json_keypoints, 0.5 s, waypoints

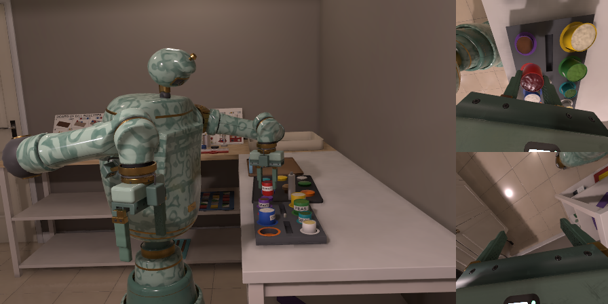R 341 -564 192, 1 0 -100, -1 100 0, 110. L 399 106 121, 0 1 -100, 100 -1 0, 40. Base. Camera 751 -1143 490, -36 91 -19, 93 36 -4
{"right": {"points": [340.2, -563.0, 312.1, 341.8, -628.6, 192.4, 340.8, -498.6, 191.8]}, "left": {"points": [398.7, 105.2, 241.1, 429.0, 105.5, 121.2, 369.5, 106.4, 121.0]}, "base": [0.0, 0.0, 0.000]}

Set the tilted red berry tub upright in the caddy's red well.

{"right": {"points": [340.2, -562.6, 312.4, 341.8, -628.2, 192.7, 340.9, -498.2, 192.1]}, "left": {"points": [398.3, 82.1, 219.3, 423.8, 82.2, 99.5, 374.1, 83.0, 99.2]}}
